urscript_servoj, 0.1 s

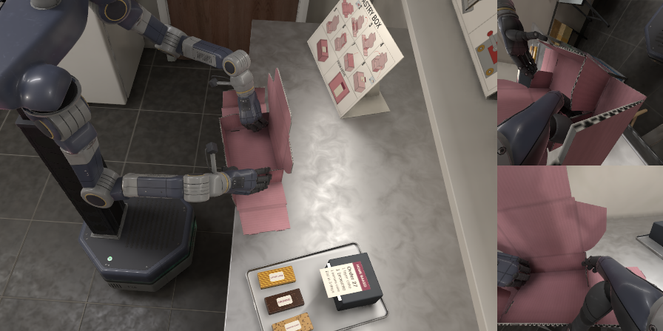R joints 31 8 -23 97 46 -67 7, 501 -112 73, 4 71 -70, 100 -4 1, 96, tips 14 -20 118, 23 114 120, 3 115 121, -12 115 117, -28 111 97. L joints 40 38 -69 87 46 -70 -70, 523 111 22, 43 22 -88, 0 97 24, 0, tips 16 -39 124, 21 -54 125, 4 -50 124, -13 -48 122, -28 -50 110. Torso joints 639. Base. Camera 530 -801 1130, -2 56 -83, 100 6 2
servoj([0.5414, 0.1437, -0.4035, 1.7013, 0.7942, -1.1670, 0.1280]) # right
rq_move(0) # right
set_thumb([0.014, -0.020, 0.118]) # right
set_index([0.023, 0.114, 0.120]) # right
set_middle([0.003, 0.115, 0.121]) # right
set_ring([-0.012, 0.115, 0.117]) # right
set_little([-0.028, 0.111, 0.097]) # right
servoj([0.6902, 0.6669, -1.2096, 1.5180, 0.8063, -1.2178, -1.2253]) # left
rq_move(255) # left
set_thumb([0.016, -0.039, 0.124]) # left
set_index([0.021, -0.054, 0.125]) # left
set_middle([0.004, -0.050, 0.124]) # left
set_ring([-0.013, -0.048, 0.122]) # left
set_little([-0.028, -0.050, 0.110]) # left
set_torso([0.639])
set_base([0.000, 0.000, 0.0000])

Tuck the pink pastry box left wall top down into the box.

servoj([0.5361, 0.1512, -0.4059, 1.6734, 0.7881, -1.1690, 0.1356]) # right
set_thumb([0.015, -0.020, 0.118]) # right
set_index([0.021, 0.114, 0.119]) # right
set_middle([0.004, 0.115, 0.121]) # right
set_little([-0.028, 0.112, 0.097]) # right
servoj([0.6835, 0.6694, -1.2094, 1.5034, 0.8099, -1.2149, -1.2296]) # left
set_thumb([0.014, -0.054, 0.119]) # left
set_index([0.020, -0.045, 0.122]) # left
set_middle([0.004, -0.048, 0.123]) # left
set_ring([-0.013, -0.049, 0.122]) # left
set_little([-0.028, -0.051, 0.109]) # left
set_base([0.000, 0.000, 0.0003])
